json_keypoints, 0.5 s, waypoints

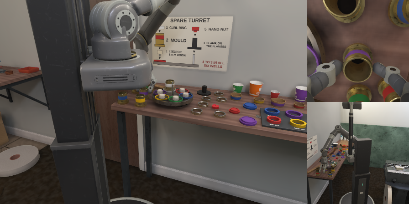R 161 468 57, 0 0 -100, -89 45 0, 52, tips 0 -39 176, 30 125 157, 0 36 178, -30 125 157. Base. Camera 115 -693 458, 8 92 -39, 100 -9 -1
{"arm": {"points": [161.0, 468.1, 176.9, 193.3, 452.0, 57.0, 129.2, 484.2, 56.9], "thumb": [0.0, -38.8, 175.8], "index": [30.3, 124.6, 157.0], "middle": [0.0, 36.2, 178.1], "ring": [-30.3, 124.8, 156.8]}, "base": [0.0, 0.0, 0.000]}

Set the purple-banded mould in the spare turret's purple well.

{"arm": {"points": [161.6, 467.6, 189.3, 183.1, 457.5, 69.1, 139.6, 479.3, 69.4], "thumb": [0.0, -7.3, 164.9], "index": [30.3, 115.5, 163.9], "middle": [0.0, -9.7, 159.2], "ring": [-30.3, 117.4, 163.3]}}
